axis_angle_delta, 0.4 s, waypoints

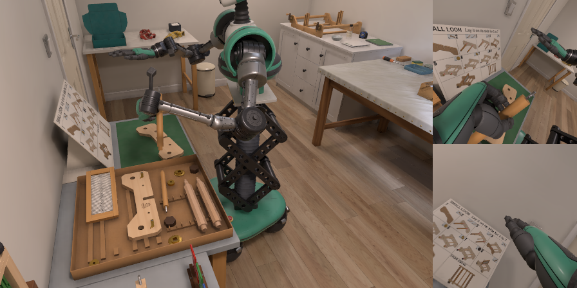R 524 -14 294, 59 25 -77, 74 24 63, 30, tips 55 104 74, 27 143 97, 4 154 102, -18 145 98, -40 121 88. L 388 288 249, -48 -71 -53, -88 44 20, 18, tips 15 -30 124, 21 -63 126, 4 -63 125, -13 -62 122, -28 -59 109. Base. Camera 281 1338 750, -9 -84 -54, -99 11 0

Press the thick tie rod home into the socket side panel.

right position: -6.5 7.5 0.1; rotation: -0.51 0.83 0.21 10.5; gripper: 3.0; thumb: 0.0 0.0 0.0; index: 0.0 0.0 0.0; middle: 0.0 0.0 0.0; ring: 0.0 0.0 0.0; little: 0.0 0.2 -0.2
left position: 2.9 -12.5 -0.1; rotation: -0.87 0.26 -0.42 22.6; gripper: 0.3; thumb: 0.1 -2.5 -0.9; index: -0.1 1.5 -0.5; middle: 0.0 0.5 -0.3; ring: 0.0 0.4 -0.1
base: 0.0 0.0 0.0
